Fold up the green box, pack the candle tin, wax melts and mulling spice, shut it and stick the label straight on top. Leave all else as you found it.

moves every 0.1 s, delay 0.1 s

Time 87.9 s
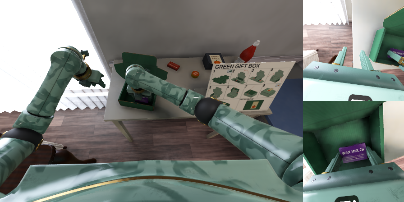C560 R483641331503599513598499481074e545588289 L431621339504597526598501481041e398594265

R501512499
R501505500
R500501500
hold
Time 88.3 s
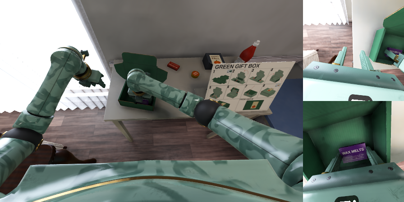C560 R483645331503599514598500481074e545590288 L431621339504597526598501481041e398594265

hold
R500500500
hold
hold
hold
R500499500
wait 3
R500500499500500500511
hold
hold
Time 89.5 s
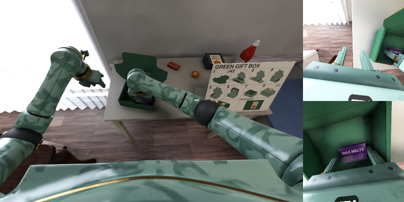C560 R483645331503599514598500481085e545590288 L431621339504597526598501481041e398594265

R500499500
R500497500
R500491500
R500482499
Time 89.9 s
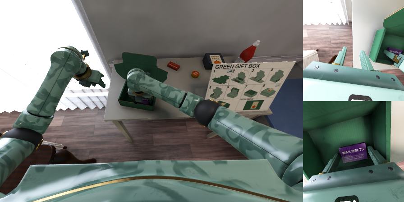C560 R483644331503599514598500481085e545590288 L431621339504597526598501481041e398594265

R500469498
R503461497501501500500
R514463494502503499500
R527470492503504497497
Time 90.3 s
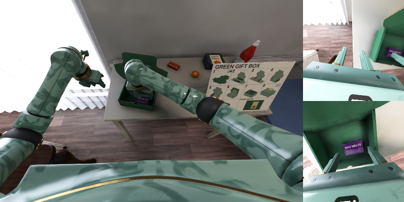C560 R484630330503599515598500480085e546588290 L431621339504597526598501481041e398594265

R539482491504506497500
R548493491505508496500
R551498491506509495500e548495502
R552499493506509495497e550488503
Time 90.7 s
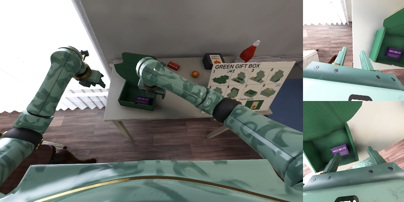C560 R502624327509597522596498471082e560589290 L431621339504597526598501481041e398594265

R553499498506510496500e546490498
R552498505506510496500e539493493
R550499515506510495500e531495491
R546499524506510495500
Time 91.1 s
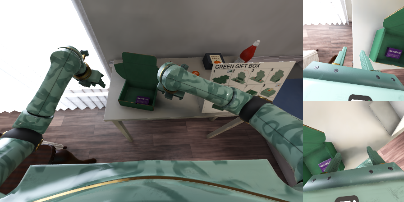C560 R524623328518594530590496457079e580585289 L431620339504597526598501481041e397594265

R541499531507510495500
R536499537507510495500 L500500500
R532499540506509496500
R529499542506508496500
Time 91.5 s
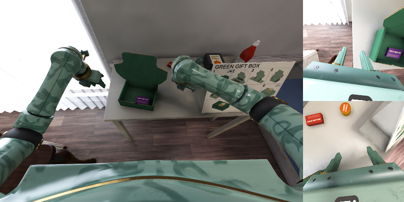C560 R542623343530589535582495443079e588583287 L431621339504597526598501481041e398594265

R529499542507508496500
R528499542507508496500
R528499542507508497500
R528498543507508497500
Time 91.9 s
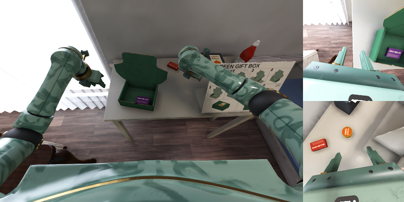C560 R554623362539584538574496433079e587580290 L431621339504597526598501481041e398594265

R528499543507508496500
R527502539506507496500
R521513531505506497500
R513523520504504499500
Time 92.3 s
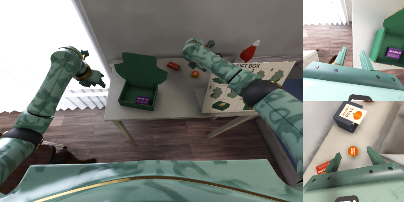C560 R567624380548578540565498424079e581575296 L431621339504597526598501481041e398594265

R505524510
R500519502
R499510499
hold
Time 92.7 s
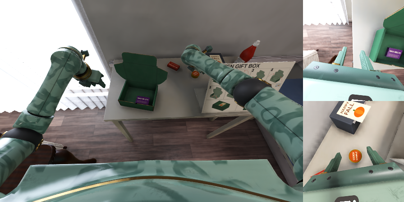C560 R569634383550577540563500422079e574575298 L431621339504597526598501481041e398594265

hold
R499506500500503500497
R499512500500505499500
R499515499501504499500
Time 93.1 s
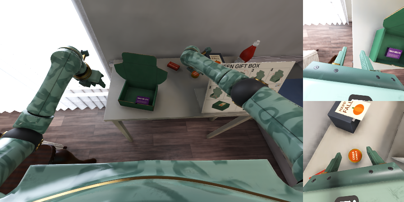C560 R569636384551577539561500421076e572575298 L431621339504597526598501481041e398594265

R499517499501503500500
R500517499
R500513500
R500507500
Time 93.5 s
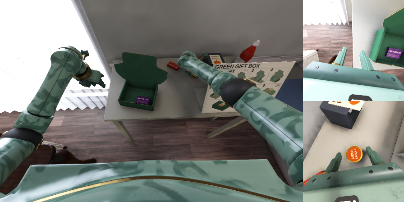C560 R569643383553576537558500418076e565576299 L431621339504597526598501481041e398594265

hold
hold
R500500499500500500497
R500500499
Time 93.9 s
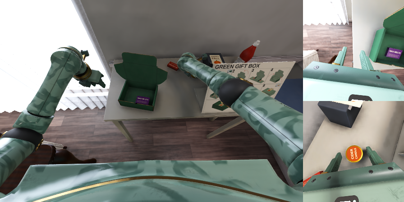C560 R569644384553576538558500418073e563576299 L431621339504597526598501481041e398594265

R500499499500500500497
hold
R500500500500500500497
hold
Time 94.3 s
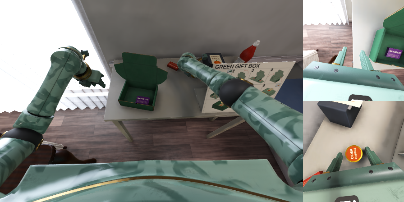C560 R569644383553576538558500418067e563576299 L431621339504597526598501481041e398594265

R500499500500500500497
hold
R500499499500500500497
hold
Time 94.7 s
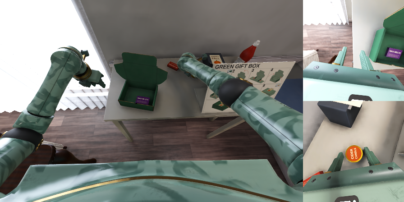C560 R569644384553576538558500418061e563576299 L431621339504597526598501481041e398594265

R500500500500500500497
hold
R500499500500500500497
hold
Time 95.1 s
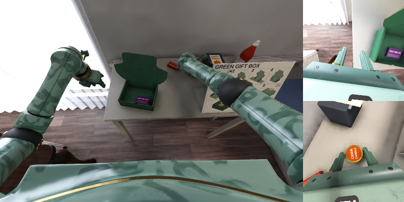C560 R569644384553576537558500418055e562576299 L431621339504597526598501481041e398594265

R500499499500500500497
hold
R500500499500500500497
hold
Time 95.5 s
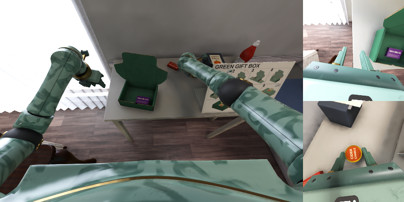C560 R569644384553576537558500418050e563576299 L431621339504597526598501481041e398594265

R500500500500500500497
hold
R500498500
R500492499
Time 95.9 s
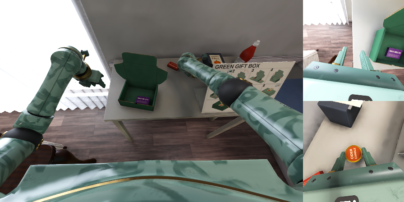C560 R568644384553576537558500418050e562576299 L431621339504597526598501481041e398594265

R501485499e514496501
R501482500e514494502
R500483500
R499490500
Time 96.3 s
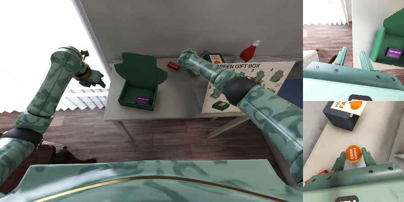C560 R569638384553576537558500419050e567575299 L431621339504597526598501481041e398594265

R500496500
hold
hold
R500490499
R499479498
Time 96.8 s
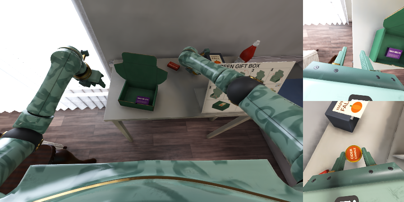C560 R569637384553576537558500418050e569574299 L431621339504597526598501481041e398594265

R495470493500499500500
R489466485500497500500
R481476473500494500500
R474491462500491500500e523515483
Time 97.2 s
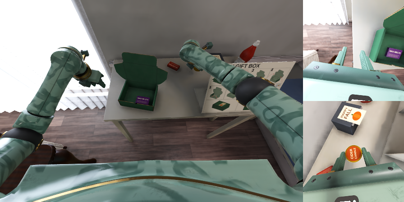C560 R566625380552576539560500420050e576574298 L431621339504597526598501481041e398594265

R470499457500490500500e518516482
R469501456500490500500e511517483
R468501456499490499500e506518483
R469502456499490499500e502518484
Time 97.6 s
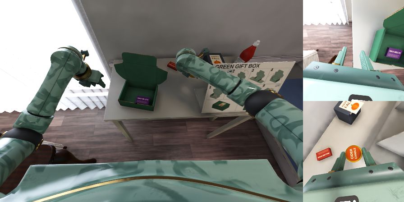C560 R554622362545576547571501430050e585581290 L431621339504597526598501481041e398594265

R468501456499490500500e499517485
R466501457499489500500
R462501462500489500500
R457502468500489500500
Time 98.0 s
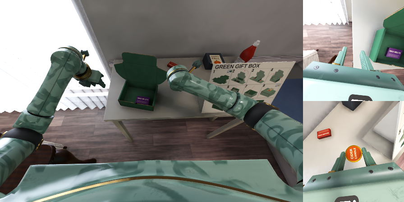C560 R540622343537576553582500442050e585589283 L431621339504597526598501481041e398594265

R451501478499487500500e473510501
R448500490499487500500e470501510
R446501501500488500500e467495516
R446501510500488500500e465489519
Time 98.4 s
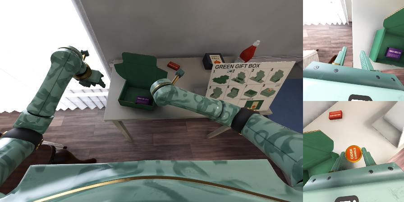C560 R519623334527576559591500459050e574593283 L431621339504597526598501481041e398594265

R448500516500489500500e465485520
R450501518500489501500e466482518
R458512518500491501500e472485513
R469524516500493501500e478489508
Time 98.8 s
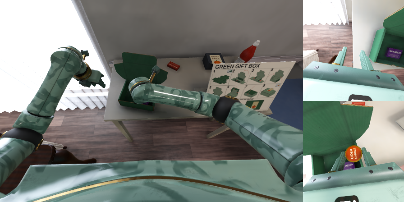C560 R496623339517576562597499475050e558588291 L431621339504597526598501481041e398594265

R485530512
R497529508500498501500
R501525504
R501520501
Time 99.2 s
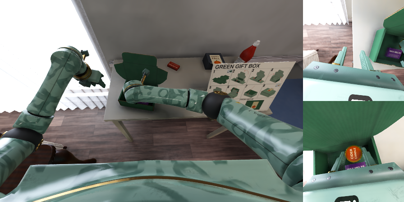C560 R487635345513576563598499481050e550585293 L431621339504597526598501481041e398594265

R501517499
R501514499
R501508500
hold
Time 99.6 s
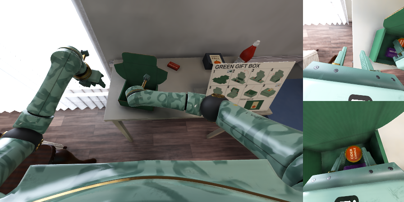C560 R488643345512576563598500481050e550587291 L431621339504597526598501481041e398594265

hold
hold
R500500500500500500500
hold
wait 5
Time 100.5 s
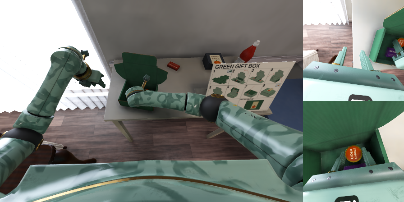C560 R487643346512576564598500481050e549587291 L431621339504597526598501481041e398594265

hold
R500499500500500500511
hold
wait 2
R500498499
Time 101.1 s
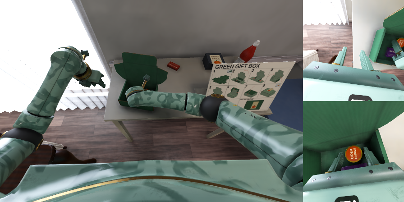C560 R487643346512576564598500481061e549587291 L431621339504597526598501481041e398594265

R500491499
R500482498499500500500
R500468497
R503459496500499500500e509494506
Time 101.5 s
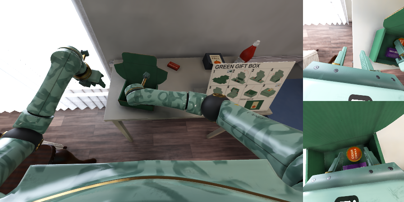C560 R487637345512577563598500482061e550587291 L431621339504597526598501481041e398594265

R513464493498495499500e521493507
R524474489495491498503
R533487486493487497500
R538496485492485496503
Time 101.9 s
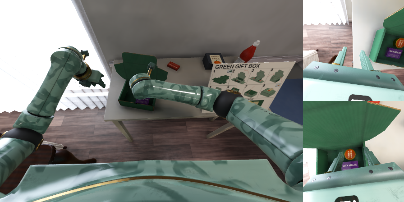C560 R495623341507579560600498492064e560585294 L431621339504597526598501481041e398594265

R539500484492484497500
R539500485492484497500e550487494
R537500487492485496500e545484494
R535500491492485496500
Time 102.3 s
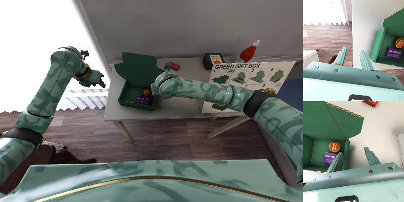C560 R512623335498586552598493516065e582581292 L431621339504597526598501481041e398594265

R532501497491485497500
R530500503491485497503
R526500510492484497500
R523500516492484497500
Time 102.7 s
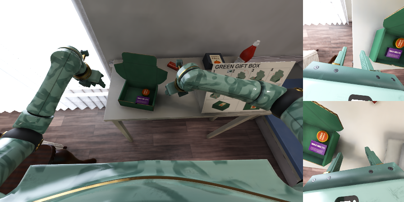C560 R525623335491592539591492540068e597574288 L431621339504597526598501481041e398594265

R520500522492485497500
R516500527492485497500
R513500533492485497500
R512500537492485497500
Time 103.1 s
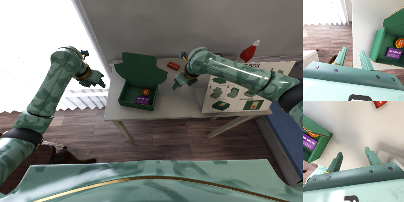C560 R533624346488596525579494561068e600569289 L431621339504597526598501481041e398594265

R511500539493484497500
R510500537494485497500
R509500529495489497500
R506499520496492498500
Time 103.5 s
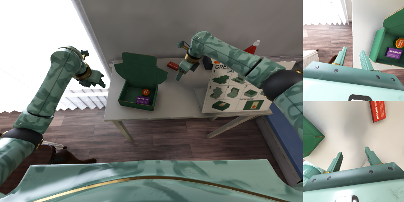C560 R538624362488599511563499578068e590565297 L431621339504597526598501481041e398594265

R503499509
R501500502501499499500
R501500499501500499500
hold
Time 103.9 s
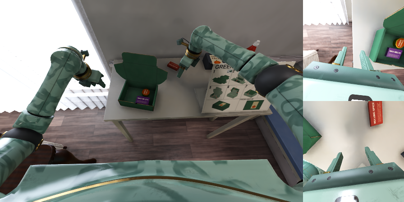C560 R539624366489599508559500581068e584564300 L431621339504597526598501481041e398594265

hold
R503499498 L502499499500501500500 B501500502
R506499495500501500500 L505499499 B503500505
R509500493500502500500 L509500499500502500500 B505501508
R513500490500502500500 L511500499 B506501511
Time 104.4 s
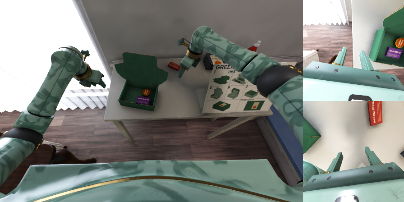C560 R540624365489599509559500581068e586564300 L432620339504597526598501480041e398594265

R516500487500503500500 L513500498500503500500 B507501513
R518500485500503500500 L516499497500504500500 B509502516
R520500483500503500500 L518499497500503500500 B510502518
R521500482499504500500 L519500497500503499500 B511502520
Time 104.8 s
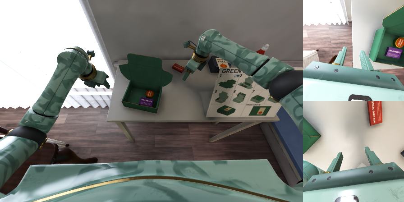C560 R547624360489599509562499578068e594565295 L438620338505597525597501475041e400594267

R523499480499504500500 L520500496500504499500 B512502521
R524499479500504500500 L521500495500505500500 B512502522
R523500478500504500500 L521500495500505500500e512504504 B512502522
R522499478500504500500 L521499495500504500500e513504503 B512502521
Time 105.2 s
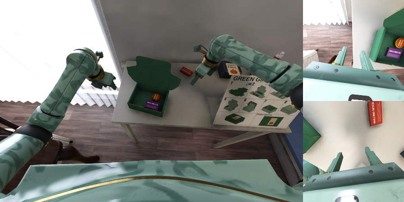C560 R557624351490599510567499574068e606564287 L447621336507597525595501470041e404595268

R522499478500505500500 L520499494500504500500 B512502521
R520500479499504500500 L519500494500504500500 B511502520
R518500480499503500500 L517500494500504500500 B510502519
R516500483500503500500 L515499496500503500500 B509501517
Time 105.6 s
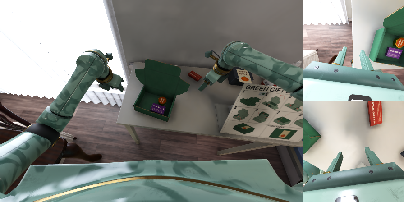C560 R567624342491599511572499569068e615562278 L456621334509597524593501464041e408597270

R514499485500503500500 L513499496500503500500 B508501514
R511499487 L511499496 B507501512
R508499490500502500500 L508500496500502500500 B505501509
R505499493 L505500497 B503501506
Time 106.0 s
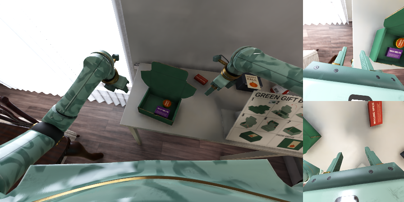C560 R573624335491599511575500567068e621560271 L461621332510597524591501460041e411597271

R503500496 L503499498
hold
hold
hold
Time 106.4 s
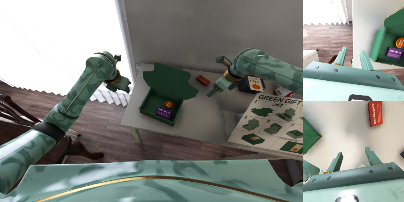C560 R575624334491599511576499565068e623559270 L463621332510597524591501458041e412597271

hold
R499499507500500499500
R499498516499500498500
R498497526498500497500
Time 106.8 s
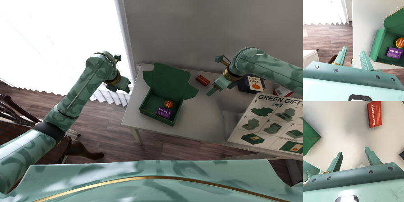C560 R575624336492599511576499565068e622559271 L463621332510597524591501459041e412597271

R496496535498500495500
R496496541499500494500
R497497544499501494500
R500504541499501495500
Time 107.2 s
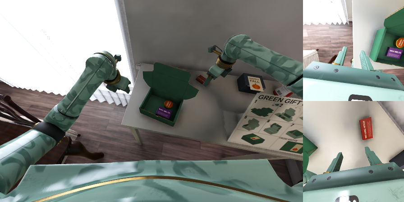C560 R573623352499600508575496566068e612561283 L463621332510597524591501459041e412597271

R504512537499500496500
R509519529
R512523521
R512521514501500499500
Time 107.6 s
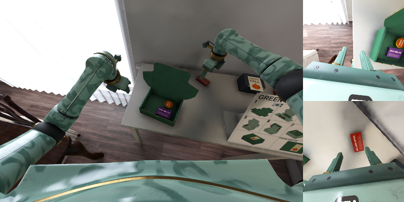C560 R575629367503600505575494565068e596563295 L463621332510597524591501459041e412597271

R509516509
R504508505
hold
hold
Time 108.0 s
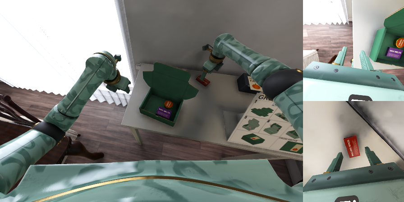C560 R578635370504600506575493565068e590565297 L463621332510597524591501459041e412597271

hold
R500505499
R500511498
R499516498
